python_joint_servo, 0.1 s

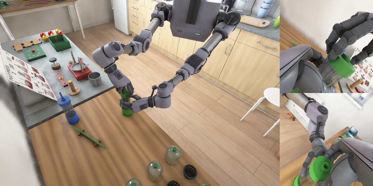R joints 69 2 46 39 -105 -68, 682 -181 181, 0 1 -100, 15 99 1, 54, tips 15 15 124, 24 86 126, 5 82 125, -11 40 66, -27 37 59. L joints 50 -21 41 63 -49 5, 677 -186 120, -18 -97 -18, -98 18 0, 39, tips 15 -19 124, 23 -72 125, 5 -74 125, -12 -43 56, -28 -40 51. Torso joints 557. Base. Camera 1183 151 762, -64 -31 -70, -43 90 0
right.servo_j([1.206, 0.028, 0.807, 0.688, -1.841, -1.192])
right.gripper.move(0.054)
right.move_thumb(0.015, 0.015, 0.124)
right.move_index(0.024, 0.086, 0.126)
right.move_middle(0.005, 0.082, 0.125)
right.move_ring(-0.011, 0.040, 0.066)
right.move_little(-0.027, 0.037, 0.059)
left.servo_j([0.871, -0.365, 0.720, 1.098, -0.850, 0.088])
left.gripper.move(0.039)
left.move_thumb(0.015, -0.019, 0.124)
left.move_index(0.023, -0.072, 0.125)
left.move_middle(0.005, -0.074, 0.125)
left.move_ring(-0.012, -0.043, 0.056)
left.move_little(-0.028, -0.040, 0.051)
torso.move(0.557)
base.move(0.000, 0.000, 0.000)

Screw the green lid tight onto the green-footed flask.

right.servo_j([1.060, 0.017, 1.098, 0.608, -1.798, -0.867])
right.gripper.move(0.036)
right.move_thumb(0.018, 0.051, 0.115)
right.move_index(0.022, 0.066, 0.124)
right.move_middle(0.005, 0.064, 0.120)
right.move_ring(-0.011, 0.040, 0.063)
right.move_little(-0.027, 0.037, 0.057)
left.servo_j([0.872, -0.363, 0.719, 1.100, -0.852, 0.088])
left.gripper.move(0.024)
left.move_thumb(0.016, -0.033, 0.122)
left.move_index(0.024, -0.068, 0.124)
left.move_middle(0.004, -0.069, 0.123)
